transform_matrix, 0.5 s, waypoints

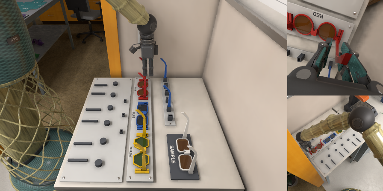R 730 229 70, 3 -1 -100, -33 94 -2, 25. Base. Camera 990 -554 592, -26 72 -64, 94 34 0
matrix: -0.944 -0.327 0.034 0.730 -0.328 0.945 -0.006 0.229 -0.030 -0.017 -0.999 0.070; gripper: 0.025
base: 0.000 0.000 0.000

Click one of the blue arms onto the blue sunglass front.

matrix: -0.942 -0.334 0.034 0.826 -0.334 0.942 0.011 0.269 -0.036 -0.001 -0.999 0.064
